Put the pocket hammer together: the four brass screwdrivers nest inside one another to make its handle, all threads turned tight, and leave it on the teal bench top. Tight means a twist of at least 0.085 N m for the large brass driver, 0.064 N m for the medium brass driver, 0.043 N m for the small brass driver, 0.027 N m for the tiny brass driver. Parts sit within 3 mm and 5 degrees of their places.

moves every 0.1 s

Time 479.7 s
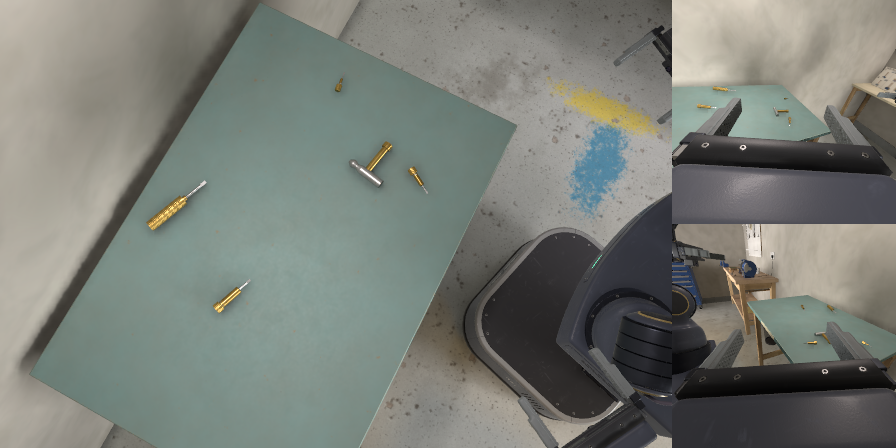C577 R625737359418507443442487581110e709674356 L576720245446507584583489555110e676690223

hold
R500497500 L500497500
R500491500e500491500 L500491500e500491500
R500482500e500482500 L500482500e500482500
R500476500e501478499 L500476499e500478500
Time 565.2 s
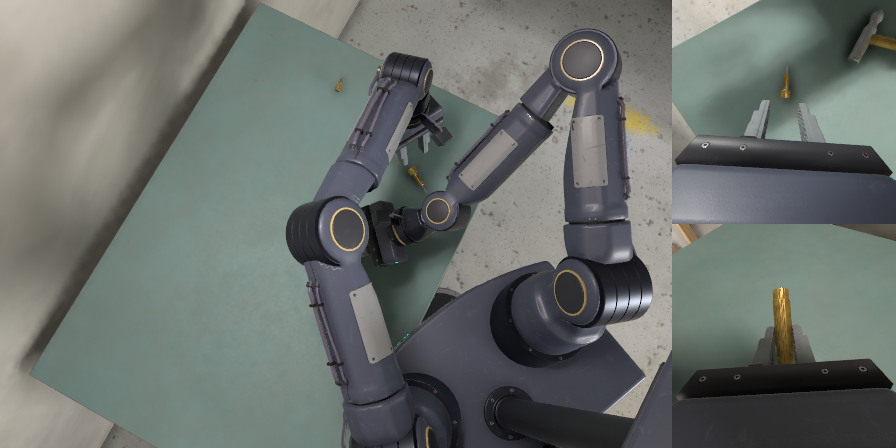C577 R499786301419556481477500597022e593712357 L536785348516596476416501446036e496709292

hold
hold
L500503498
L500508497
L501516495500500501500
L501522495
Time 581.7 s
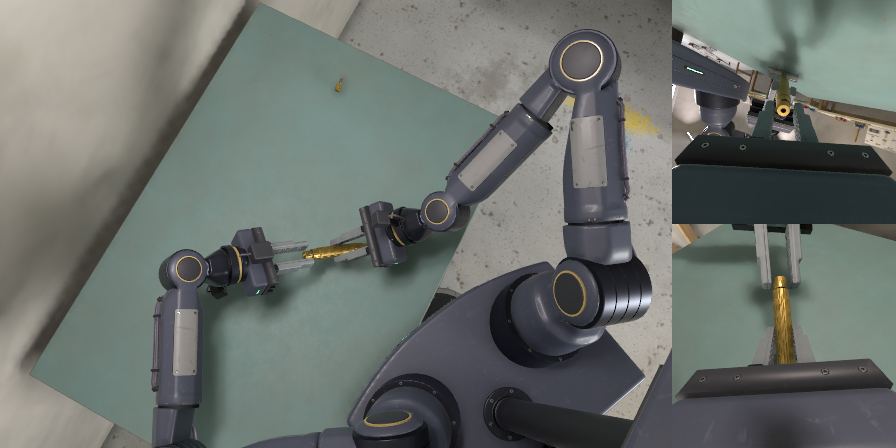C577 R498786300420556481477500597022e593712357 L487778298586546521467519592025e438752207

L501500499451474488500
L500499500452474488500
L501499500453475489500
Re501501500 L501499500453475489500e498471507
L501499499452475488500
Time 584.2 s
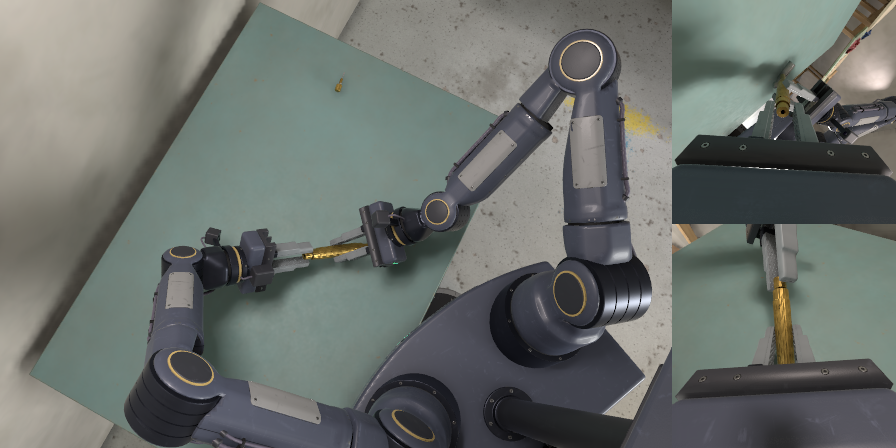C577 R498786301420556481477500597022e593711357 L487778298587545521524425562025e451691238

hold
L501500499500500500476
hold
L501499499
hold
hold
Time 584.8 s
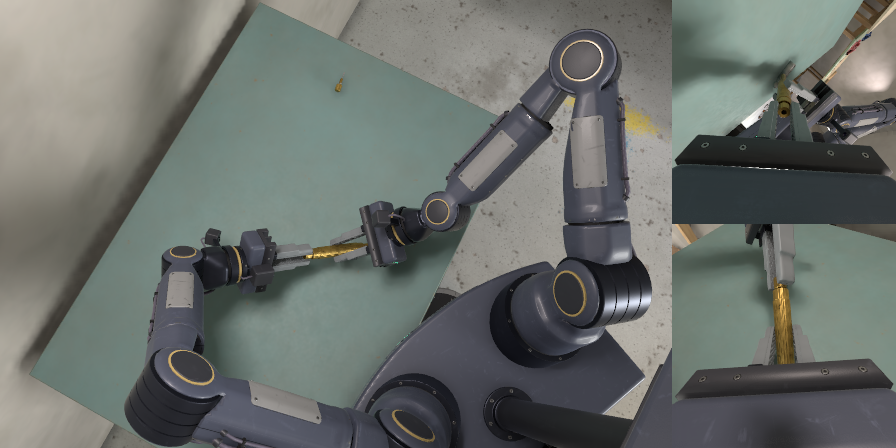C577 R498786301419556481477500597022e593711357 L486778298587545521524426562016e451691238

hold
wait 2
L501499499521511505500
L501499499541521510500
L501499499548525511500e487514483
L501499500548525511500
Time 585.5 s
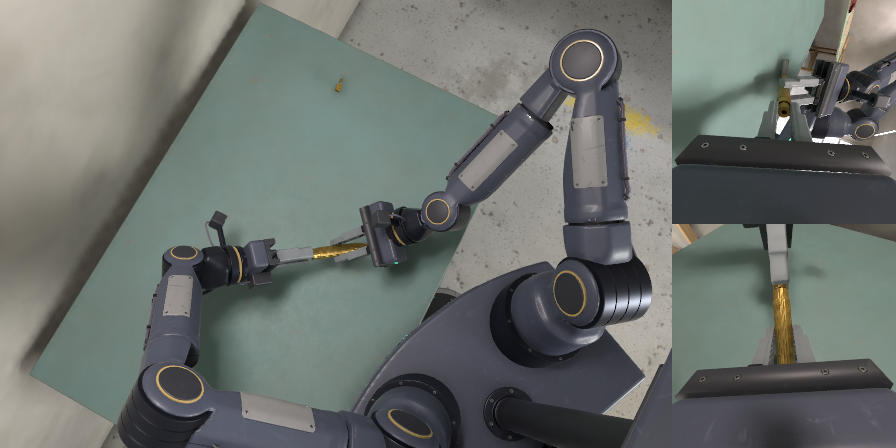C577 R498786301419556481477500597022e593711357 L487778298587546521543411515015e448693234

L500499500549526511500
L501499500548525511500
L501499500549525512500e489518483
L501499499548524511500
L500499499547524511500
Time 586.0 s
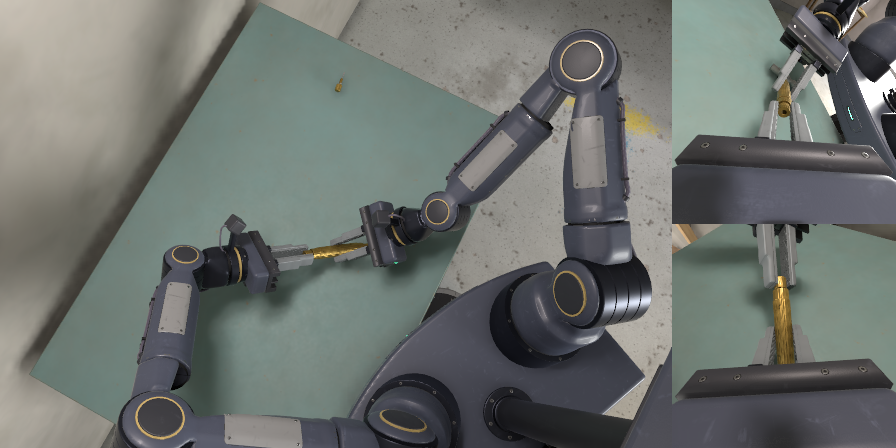C577 R498786301419556481477500597022e593711357 L487778298587545521543452424015e442702225

L500499500547525511500
L500499500549526512500e491523486
L501499500549525511500
L501499499548525511500
L501499500548525511500e493529486
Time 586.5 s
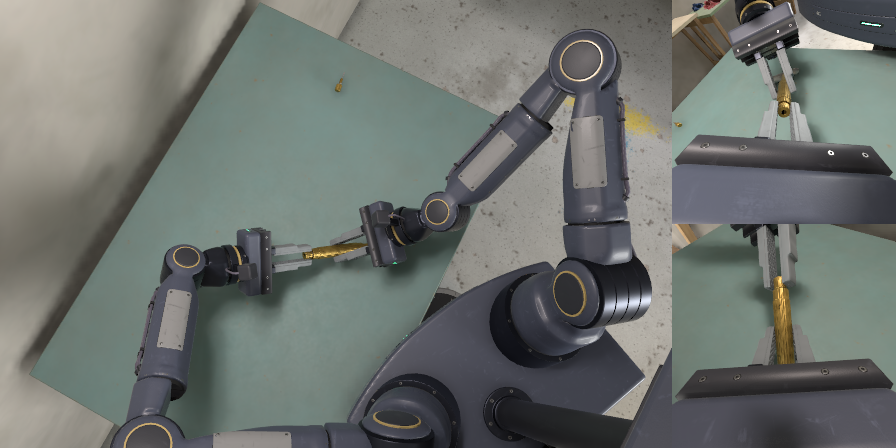C577 R498786301419556481477500597022e593711357 L487778298587546520495547412015e438713217

L501499500548524511500
L500499500549525511500
L500499500548525511500
L501499500548525511500e498531490
L501499500549525511500
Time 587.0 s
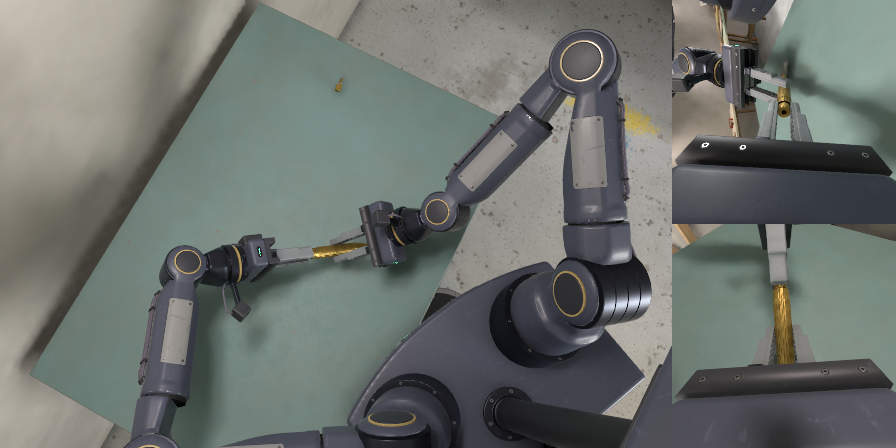C577 R498786301419556481477500597022e593711357 L487778298587546520457589483015e436729211

L501499500548524511500
L501498500548524511500e502534493
L501499500548525511500
L501499500547525511500
L501499500548525512500
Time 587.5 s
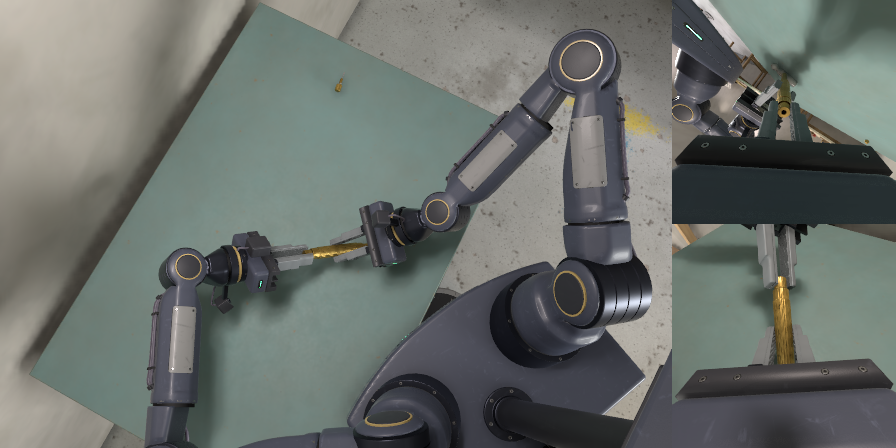C577 R498786301419556482477500597022e593711357 L487778298587546520458543580015e437746208

L501499500549525512500e507534500
L501499500549525511500
L501499500548525511500
L501499500548525511500
L501499500549525511500e510528505
